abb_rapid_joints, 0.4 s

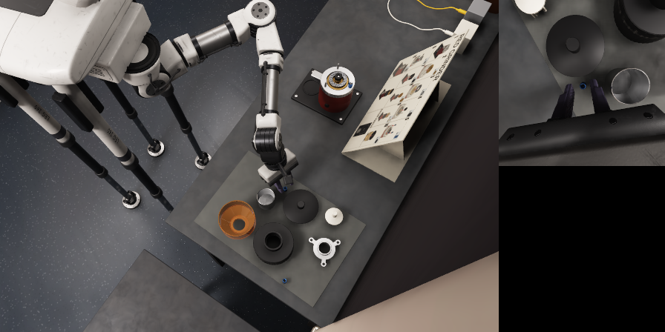R joints -52 94 101 125 -74 -66 -47, 682 -105 52, 27 -16 -95, -52 -86 0, 28. Torso joints 635. Base. Camera 834 -534 1324, -20 33 -92, 94 34 -8
MoveAbsJ [-51.6,94.0,100.6,125.4,-73.9,-65.9,-46.7], vmax, fine, tool0;
g_MoveTo 28.5;
Set_torso [635.5];
Set_base [0.0,0.0,0.0];

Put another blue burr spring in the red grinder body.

MoveAbsJ [-51.4,91.8,103.4,124.8,-70.4,-64.9,-46.9], vmax, fine, tool0;
Set_base [-0.1,-0.1,0.0];
